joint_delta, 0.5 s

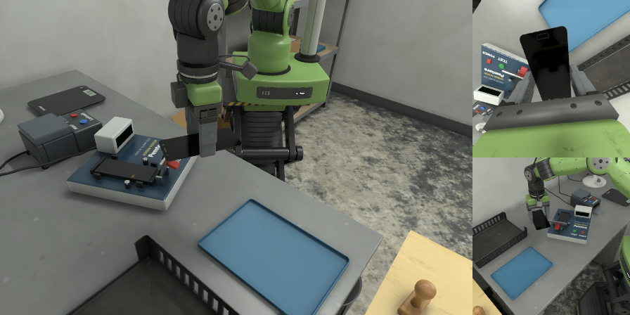R joints 27 51 15 64 26 63 29, 494 -206 231, 1 0 -100, 95 33 1, 70. Torso joints 209. Camera 1009 -191 568, -80 9 -60, 8 100 4

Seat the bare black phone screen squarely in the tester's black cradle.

R622471482488506546515495
